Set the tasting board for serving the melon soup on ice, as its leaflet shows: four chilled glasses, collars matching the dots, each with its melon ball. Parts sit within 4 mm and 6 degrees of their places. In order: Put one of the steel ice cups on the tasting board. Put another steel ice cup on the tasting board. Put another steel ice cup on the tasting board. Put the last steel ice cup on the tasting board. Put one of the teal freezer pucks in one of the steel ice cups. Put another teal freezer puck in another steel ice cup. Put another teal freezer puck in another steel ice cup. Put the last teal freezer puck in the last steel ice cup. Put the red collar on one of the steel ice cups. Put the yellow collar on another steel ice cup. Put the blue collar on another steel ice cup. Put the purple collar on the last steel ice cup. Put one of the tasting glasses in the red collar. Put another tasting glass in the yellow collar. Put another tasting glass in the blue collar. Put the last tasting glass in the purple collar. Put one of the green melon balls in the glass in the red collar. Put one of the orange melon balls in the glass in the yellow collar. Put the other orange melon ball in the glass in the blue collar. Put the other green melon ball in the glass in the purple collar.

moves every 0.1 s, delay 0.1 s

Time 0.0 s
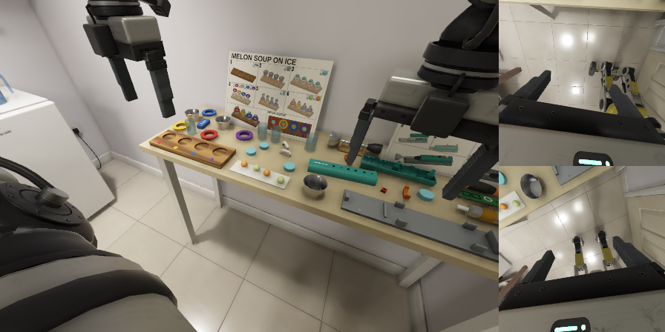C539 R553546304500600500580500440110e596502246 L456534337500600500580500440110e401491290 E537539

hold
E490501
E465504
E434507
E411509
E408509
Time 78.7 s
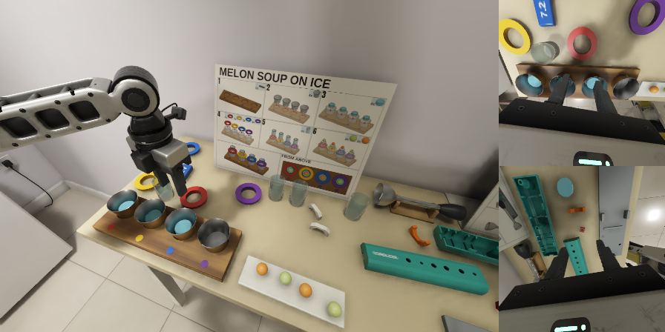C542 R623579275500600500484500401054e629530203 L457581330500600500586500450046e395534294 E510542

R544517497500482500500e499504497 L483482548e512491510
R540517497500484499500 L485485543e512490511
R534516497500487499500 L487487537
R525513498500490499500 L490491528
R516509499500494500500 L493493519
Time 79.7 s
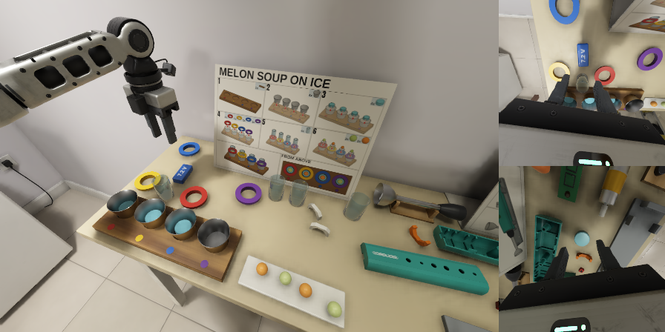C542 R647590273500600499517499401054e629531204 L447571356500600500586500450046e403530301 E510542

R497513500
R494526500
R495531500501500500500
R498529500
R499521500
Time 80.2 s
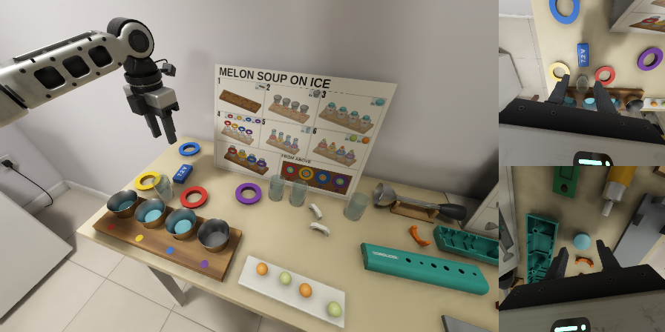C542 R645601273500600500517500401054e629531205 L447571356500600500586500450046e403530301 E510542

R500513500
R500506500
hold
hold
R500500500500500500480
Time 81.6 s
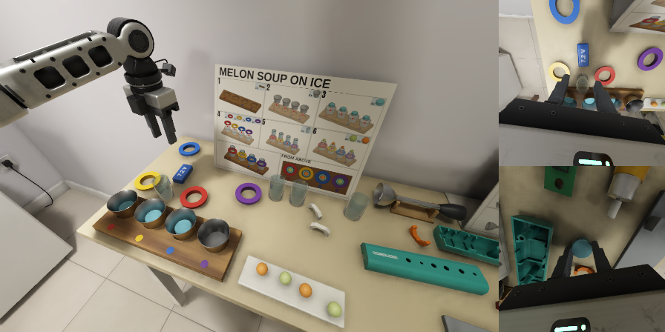C542 R645605273500600500517500401036e629531205 L447571356500600500586500450046e403530301 E510542

R492464502 L500500500
R485460503
R471467505
R458478508499499500500
R451489510
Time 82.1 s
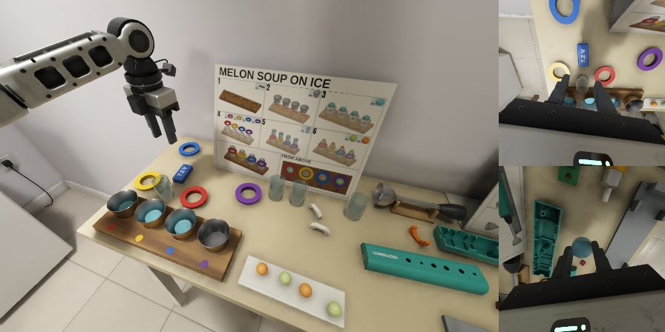C542 R638588274500600501517501401036e629531203 L447571356500600500586500450046e403530301 E510542

R448497511500499500500
R448500510
R448500510500499501500
R448500511
R448501511
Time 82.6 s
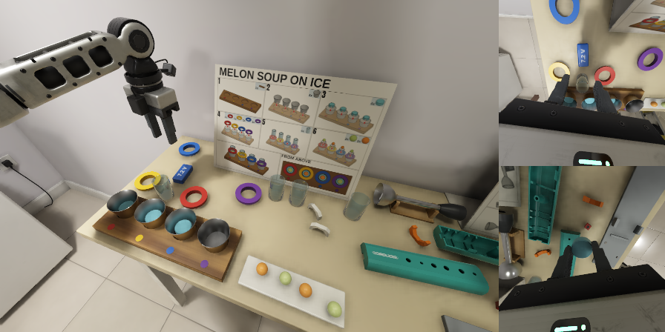C542 R607585280501600500519500402036e631530214 L447571356500600500586500450046e403530301 E510542

R448501510500499500500
R448500510
R448500511500499501500
R448500511500499501500e492488551 Le499500500
R448500510e488485553
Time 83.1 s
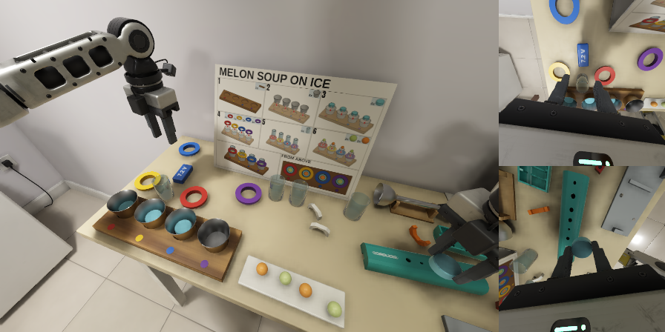C542 R581585285501600500520500402036e631531233 L447571356500600500586500450046e403530301 E510542

R449500510e482490554
R449501510500499501500
R448499511
R448500510500499500500
R448500511
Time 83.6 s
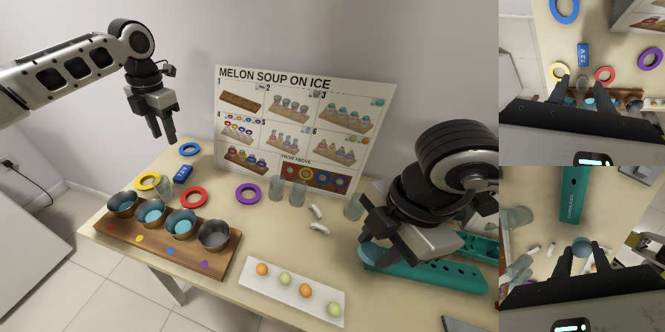C542 R550586291501600500522500402036e615526269 L447571356500600500586500450046e403531301 E510542

R448500511501499501500e459498542
R448500510e455496537
R449500510
R448500511500499500500
R448500511
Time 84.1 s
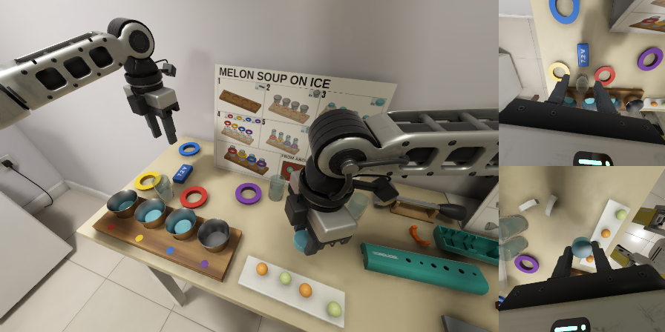C542 R524586296501600500523500403036e595525286 L447571356500600500586500450046e403531301 E510542

R448500510500499501500
R449500510
R450500510501499501500
R455500510501499500500
R462500509
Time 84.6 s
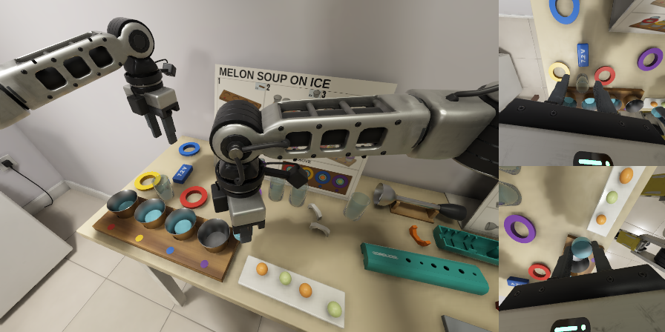C542 R495586302500600500524500403036e567526296 L447571356500600500586500450046e403531301 E510542

R472500506
R481500504500499501500
R491500503
hold
hold
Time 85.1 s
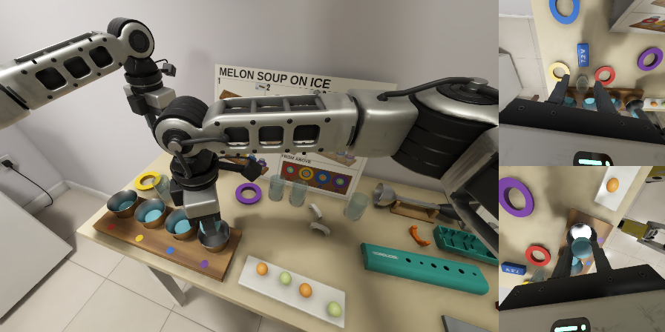C542 R481586305500600500525499403036e553527297 L447571356500600500586500450046e403531301 E510542

hold
hold
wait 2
R502508500
R504515500
R503516500
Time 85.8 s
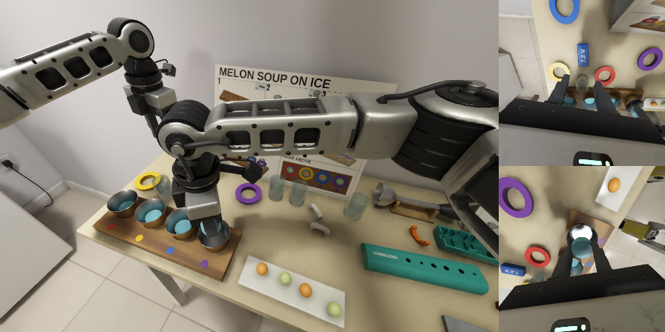C542 R482589305500600500525500403036e554528297 L447571356500600500586500450046e403531301 E510542

R501512500
R500508500501500500500
R500504500501500500510
hold
R500500500
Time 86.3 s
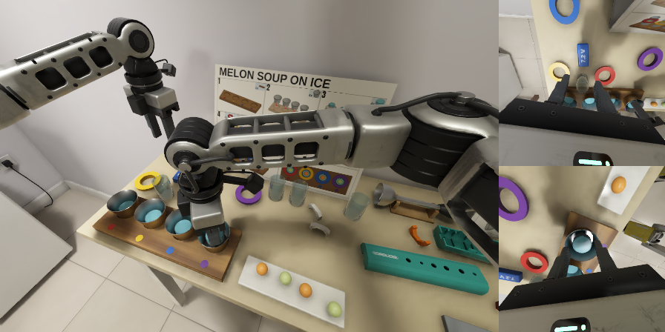C542 R483593305500600501525501403046e554530297 L447571356500600500586500450046e403531301 E510542

hold
hold
hold
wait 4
R504490499 L506507492500504500540
R511481498 L512515484500509500540
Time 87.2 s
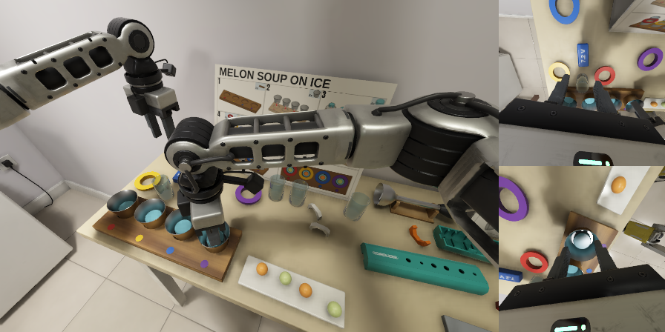C542 R483593305500600500525500403046e555529297 L447571356500600500586500449046e402531301 E510542

R525481496 L517522476500513500540
R537485494 L521526472500515500512e493508494
R545488493 L521525472500515500500
R548490493 L518522475499513499500
R548491493 L513517481499510499500
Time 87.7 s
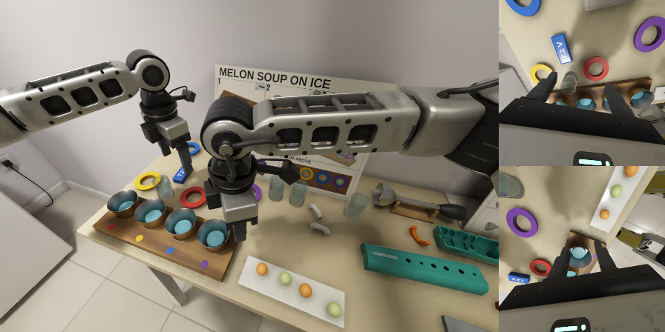C542 R498584302500600501525501403046e570525296 L456582344500600501572501431088e400535299 E510542

R548491493 L509511488500507500500
R548491492 L505506494
R549491492 L502502498500501500500
R549491493
R548490493
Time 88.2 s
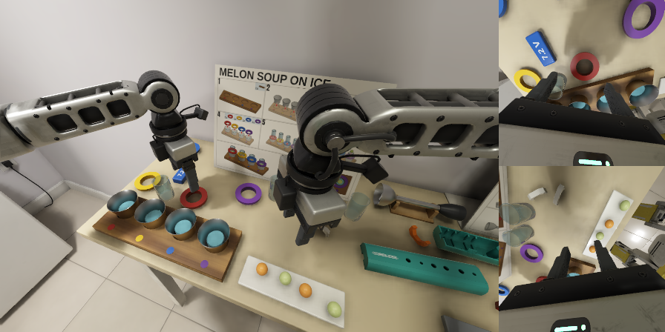C542 R525579298500600501525501403046e596523286 L461588338500600500564500423088e400537299 E510542

R548490492e537494465
R548491492
R548491492
R546491493
R541492494
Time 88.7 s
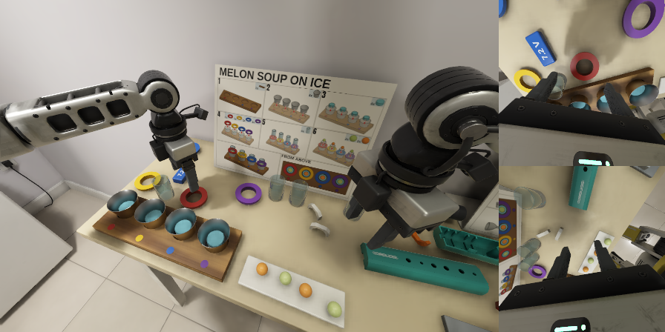C542 R554573294500600501525501403046e621522260 L461588338500600500564500423088e400537299 E510542

R534494495
R525495496
R517497497
R509498499
hold
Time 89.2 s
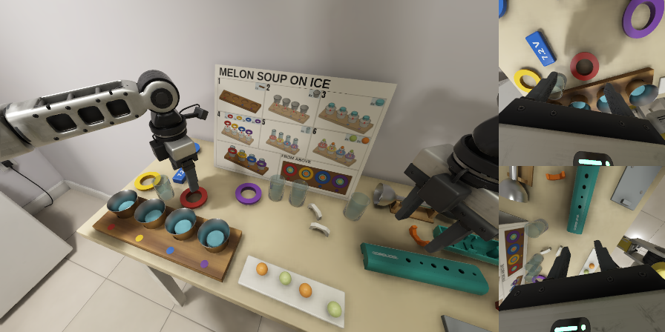C542 R568571292500600501525501403046e626523249 L461588338500600500564500423088e400537299 E510542

hold
hold
hold
L503511499
L506522499
L504526499
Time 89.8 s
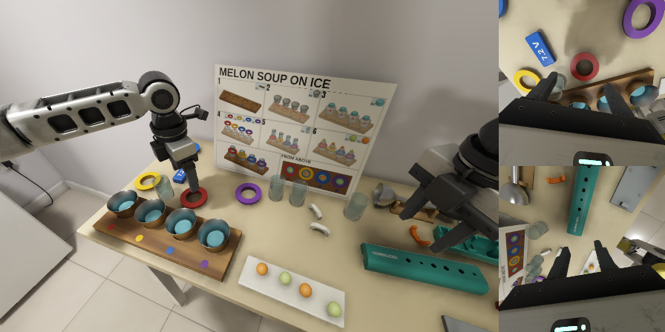C542 R569570292500600501525501403046e626523249 L461591338500600500564500423088e401539299 E510542

L502525500
L501526500
L501525500
L500519500
L500512500
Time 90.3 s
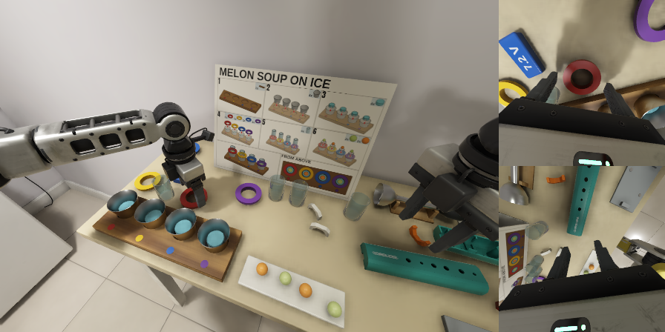C542 R569570292500600501525501403046e626523249 L463605337500600500564500423088e402545299 E510542

hold
L500502499
L500500500500500500480
hold
hold
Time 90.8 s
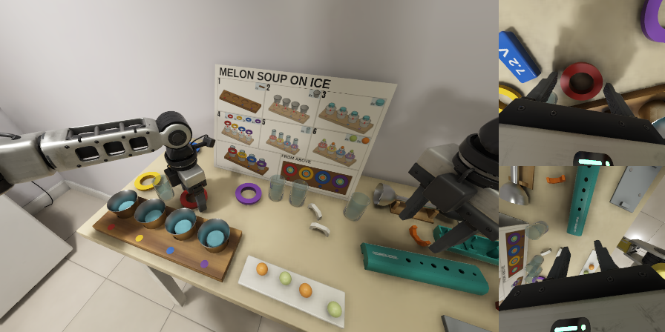C542 R569570292500600501525501403046e626523249 L463607337500600500564500423073e402545299 E510542

hold
L500500500500500500494
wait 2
L500490500e499492501
L500478499
L497467499
L493462498500502500500
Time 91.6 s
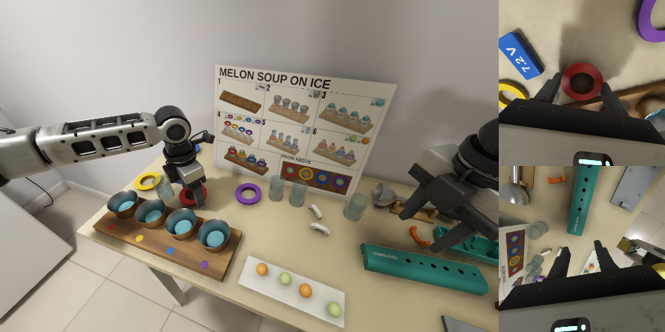C542 R569571292500600501525501403046e626523249 L462601337500600500564500423073e401541299 E510542

L481465494500504500500
L469473490499506500500
R500500500 L461484488499508500500
L457494486500508500500
L456498485500508500500
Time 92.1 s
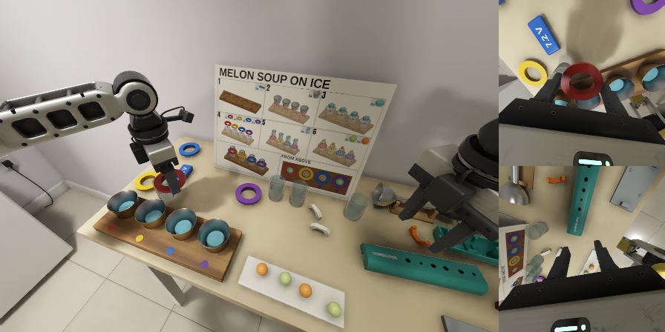C542 R569571292500600501525501403046e626523249 L450587333500600500557500418073e392536291 E510542

L458499486500509500500
L463499488500508500500
L469499490500506500500
L477499493500504501500
L485500495499503501500
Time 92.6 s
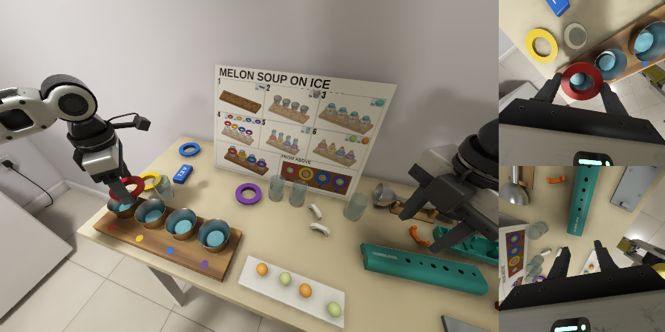C542 R569571292500600501525501403046e626523249 L427586326501600500544500410073e379533271 E510542

L492500498
L497500500500500500500
L500500500
hold
hold
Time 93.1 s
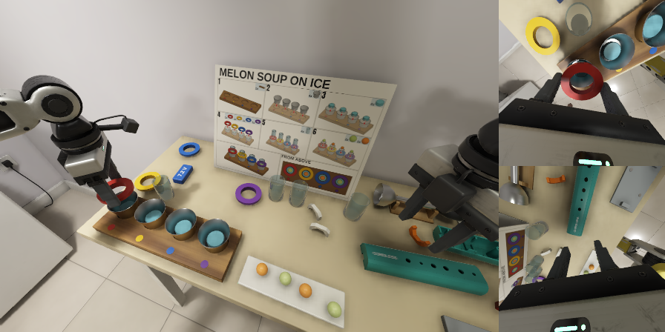C542 R569571292500600501525501403046e626523249 L424586325500600500542500409073e378533270 E510542

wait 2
L499505501
L498510501
L498513501
L498512501
L499511500
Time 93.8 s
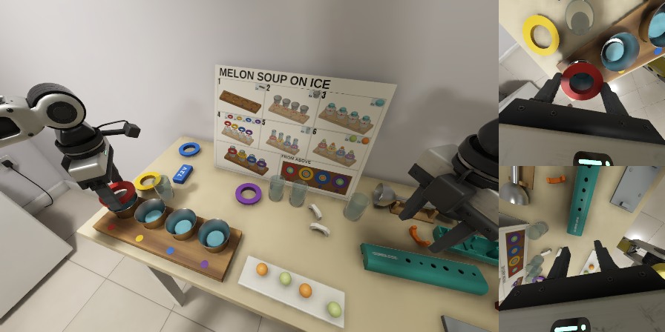C542 R569571292500600501525501403046e626523249 L424590325500600500542500409073e378533269 E510542

L500510499
L500507500
L500504500500500500513
L500502500
hold
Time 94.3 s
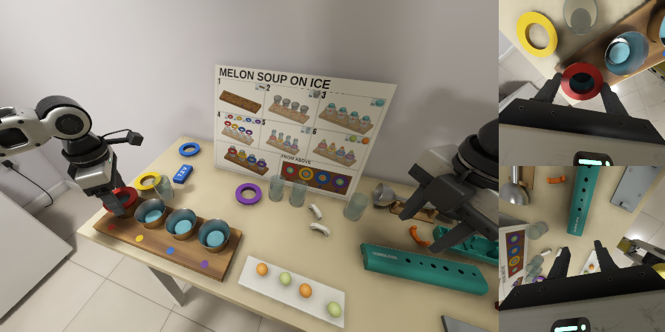C542 R569571292500600501525501403046e626523249 L424594325500600500542500409084e378534269 E510542

hold
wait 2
L500491502
L500482506
L501481517
L502486530
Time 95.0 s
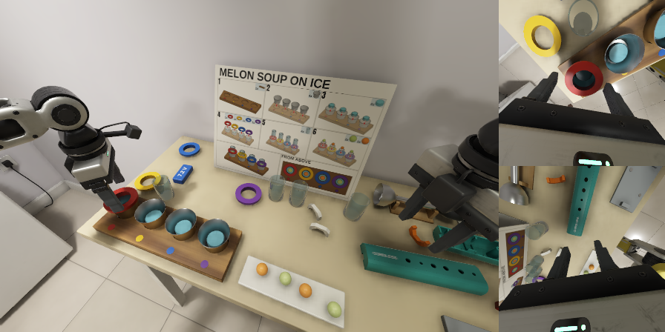C542 R569571292500600501525501403046e626523249 L424588329500600500542500409086e379534272 E510542

L502494538e515501529
L501500541
L501502537
L501503530
L501502522501500500500
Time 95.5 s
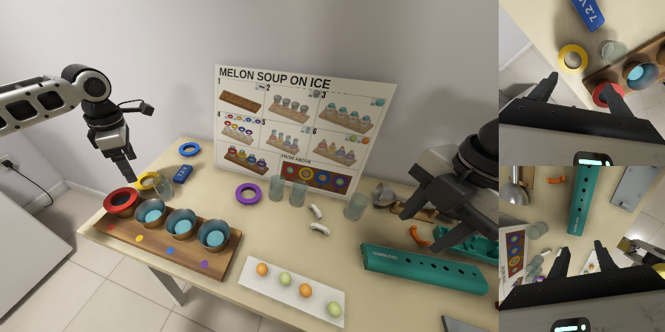C542 R569571292500600501525501403046e626523249 L424587347500600499542499409086e386535284 E510542

L501502515
L500501508
hold
hold
hold
hold
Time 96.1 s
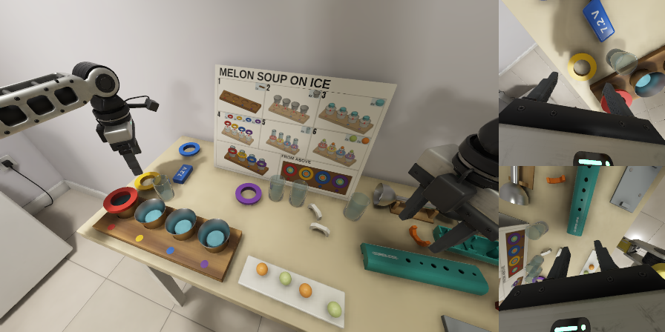C542 R569571292500600501525501403046e626523249 L424588352500600500542500409086e390536289 E510542

L501511500
L501522500
L501527501
L501526501
L500526500
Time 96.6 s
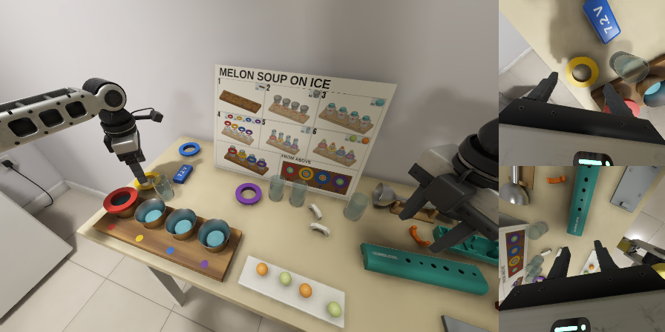C542 R569571292500600501525501403046e626523249 L425598353500600500542500409086e391539289 E510542

L500525499
L500519500
L500512500
hold
L500501500
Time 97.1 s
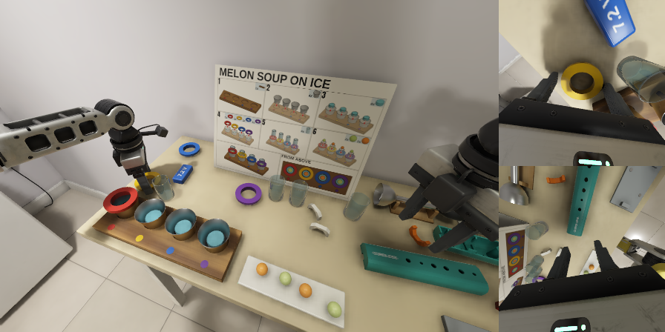C542 R569571292500600501525501403046e626523249 L425607353500600500542500409086e392542289 E510542

hold
L500500500500500500482
hold
hold
hold
L500500500500500500493
L500500500500500500504
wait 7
L500488500
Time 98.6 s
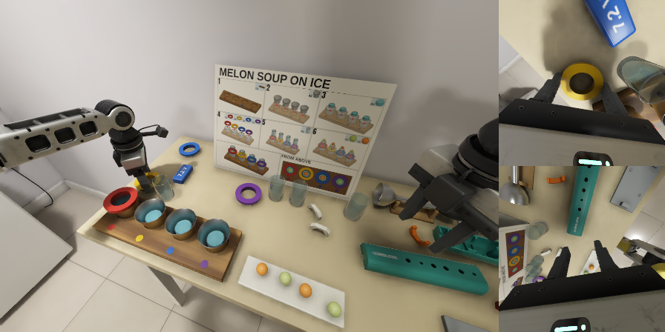C542 R569571292500600501525501403046e626523249 L425607353500600500542500409073e392542289 E510542

L500475500e497488499
L502463498500502500500
L504458493500505500500
L508466484500510500500
L512478476499515500500
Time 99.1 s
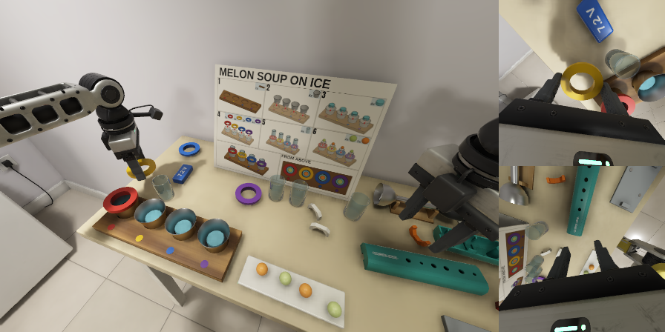C542 R569571292500600501525500403046e626523249 L427589349500600501534500406073e389536287 E510542

L514489473499517500500
L515496473500518500500
L515499473500518500500
L515499473499518500500
L515499473499517500500
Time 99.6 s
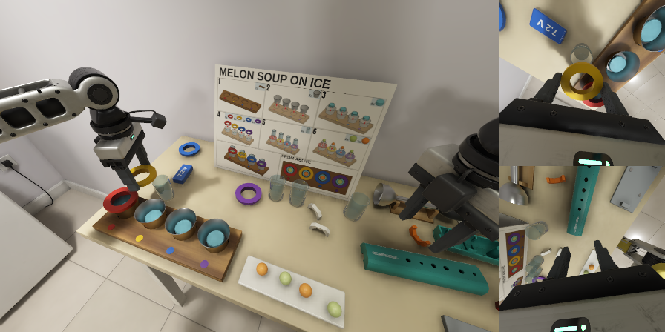C542 R569570292500600501525500403046e626523249 L434586336500600500504500400073e386535283 E510542

L514499474500517500500
L514499474500518499500
L514499474499517499500
L512500479499514500500
L508500484500510500500
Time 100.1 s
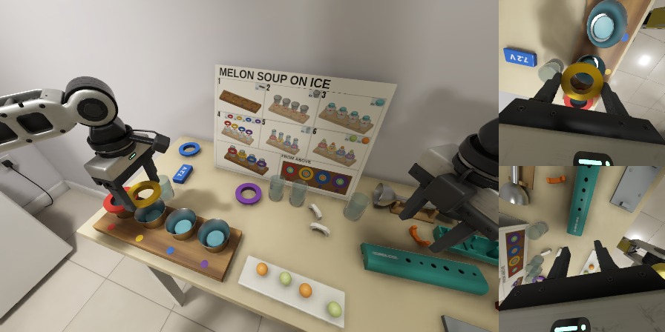C542 R569570292500600501525501403046e626523249 L443586321500600500470500405073e383534280 E510542

L504500491500505500500
hold
hold
hold
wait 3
L500510500500501500500
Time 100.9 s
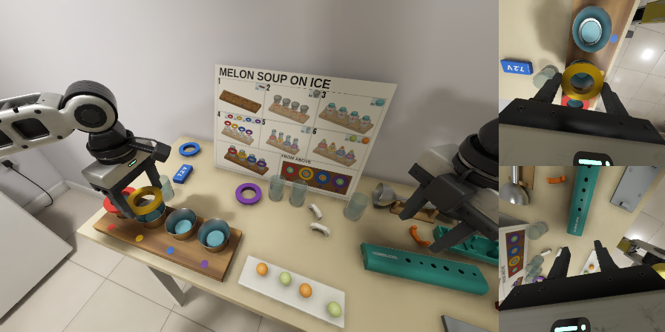C542 R569570292500600501525501403046e626523249 L444586318500600500466500406073e383534279 E510542

L499520501
L499519501
L499512500
L500507500
L500505500500500500512
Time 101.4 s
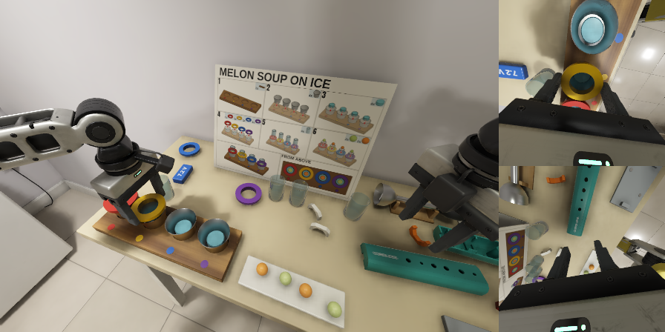C542 R569570292500600501525501403046e626523249 L443593319500600500465500406073e383536279 E510542

hold
hold
hold
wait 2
L499490501
L496480504
